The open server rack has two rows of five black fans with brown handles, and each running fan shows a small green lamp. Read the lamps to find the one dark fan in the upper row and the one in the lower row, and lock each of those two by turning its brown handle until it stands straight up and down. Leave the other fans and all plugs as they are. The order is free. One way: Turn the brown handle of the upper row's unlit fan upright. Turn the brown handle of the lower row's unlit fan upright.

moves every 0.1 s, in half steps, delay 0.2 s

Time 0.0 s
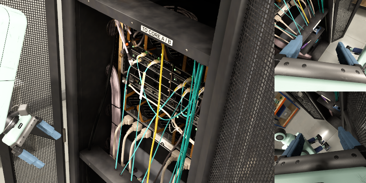C532 R530689375472567568596527513094e477667312 L447689464578562494470529409094e364669405

hold
R500494500 L500494500
R502480500e497480506 L500480500e510478495
R502460502e497460508 L502462500e517458491
R502440502e497442512 L504440502e521440488
R504430504e499434512 L504430504e523434490
R504430502500500500500e499432510 L504430504500500500500e519434492
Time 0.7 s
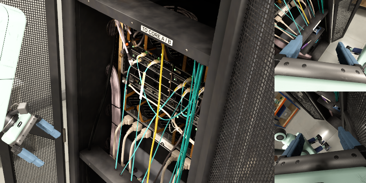C532 R530687375472567569596527513094e477665312 L447686464578562494470529409094e365667404

R502432500e497432510 L502432502e517434491
R500438500e495432508 L500438500e515436491
R500444500e493432507 L500444500e517440489
R500458500e491436507 L500456500e515444487
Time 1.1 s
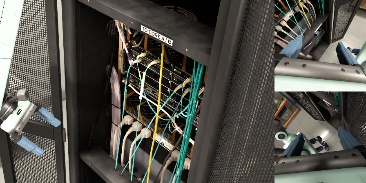C532 R530676375472567569596526513094e477655314 L447676464578562494470529409094e368657403

R498476498e491452507 L498474498e515460487
L498490498
hold
hold
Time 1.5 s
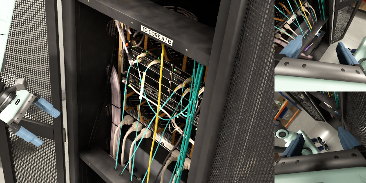C532 R530669375472567569596526513094e476645315 L447668464579562494470530409094e370648401

hold
hold
hold
L512486497501498494500
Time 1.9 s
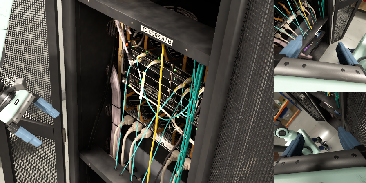C532 R529669374472567569596527513094e475644315 L447668464578562494470529409094e371647400

L519472490503494486500
L535454485506486476500
L549442488507480466500
L560438497505474462500
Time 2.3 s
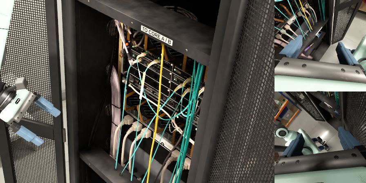C532 R530669375472567569596527513094e475644316 L448668464579561494471529409094e371648400

L568436504506472458500
L571440512504468458500
L573442518502466460460
L574444525500464460460
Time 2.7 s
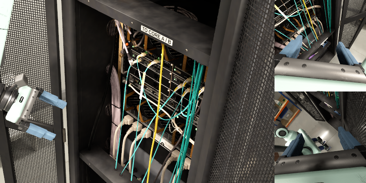C532 R530669375472567569596527513094e475644316 L455659462588547504485536408094e369649395

L576446529497464462460
L577450533493464461480
L579452537491464463500
L579454539489464463500
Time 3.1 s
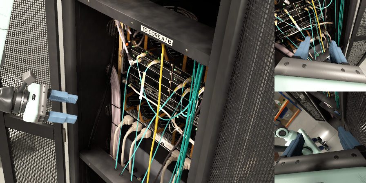C532 R530669375472567569596526513094e475644316 L468650466594526523513537408049e369649393

L579456541487464463500
L579458543485464463500
L576460547481466464500
L576464549479466464500
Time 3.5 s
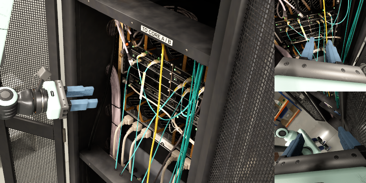C532 R530669375472567569596526513094e475644316 L480642471591509540536528411034e372647398

L578466547479468464500
L578466545479470464500
L575466543481472464500
L561470535483476468500
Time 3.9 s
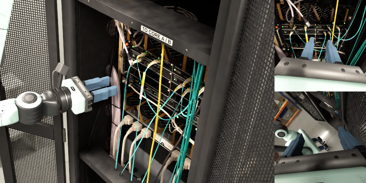C532 R530669375472567569596526513094e475644316 L491637479584498555555510417034e375646415

L546478528486482475500
L528486519
L513494511497494492500
L506496505
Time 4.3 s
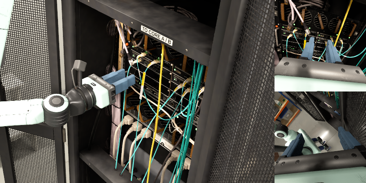C532 R530669375472567569596526513094e475644316 L502632485575490566566492425034e386644425

hold
hold
hold
L513494513495500493500
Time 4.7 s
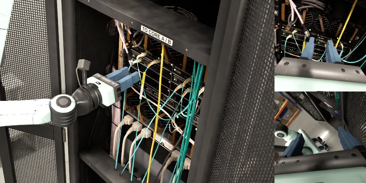C532 R530669375472567569596526513094e475644316 L504632486572489568567489427034e389644427

L528488529491500487500
L548478548486498481500
L563472562482498476500
L570468570480498474500
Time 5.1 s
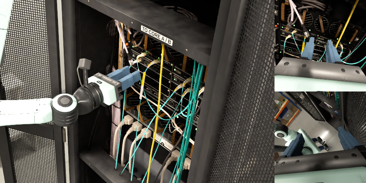C532 R530669375472567569596526513094e475644316 L504631487572488568567487427034e391644428

L574468573480498474500
L570468570480498474500
L568470566482498474500
L561474560484498477500
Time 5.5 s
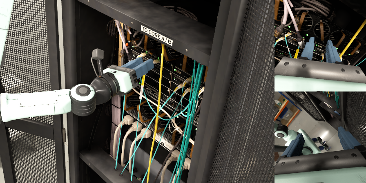C532 R530669375472567569596526513094e475644316 L515626497570486570565471430034e403644434

L552478551486498479500
L541480540487498483500
L531484531491498485500
L522488520
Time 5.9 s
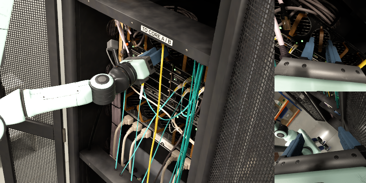C532 R530669375472567569596526513094e475644316 L525622507567484572561456434034e416647439

L515494513
L507496507498500498500
hold
hold
